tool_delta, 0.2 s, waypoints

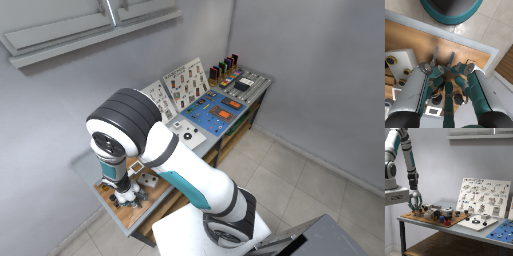R -287 827 262, 0 100 0, -97 0 -23, 26, tips 0 -21 146, 20 -7 147, 12 17 147, -12 17 146, -20 -7 146. Base. Camera 904, 0 75 66, 100 0 0

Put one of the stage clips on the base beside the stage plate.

R500499518500500499501t500500501i500500500m500500501r500500500l500500500 B500500500
